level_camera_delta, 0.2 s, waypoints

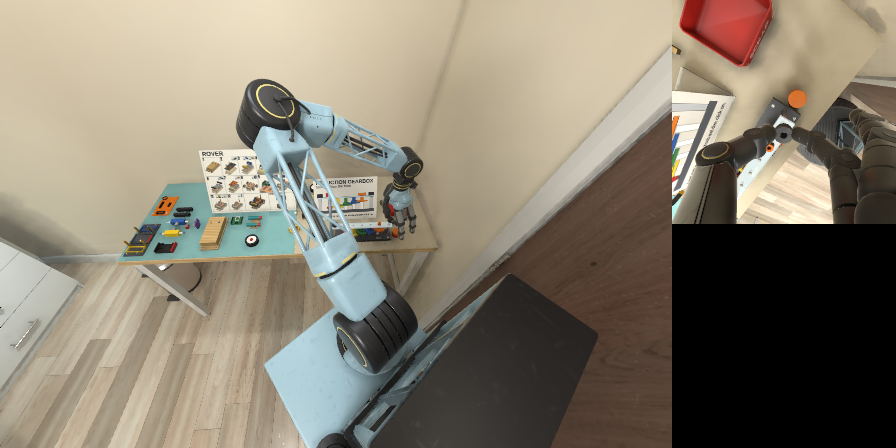R 238 718 636, 1 100 1, 54 0 -84, 19, tips 0 -23 175, 30 94 176, 0 20 177, -30 95 176. Base. Camera 1635, 0 77 64, 100 0 0

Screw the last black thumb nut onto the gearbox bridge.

R501508500499500500486t500515494i500500500m500475490r500501500 B500500500
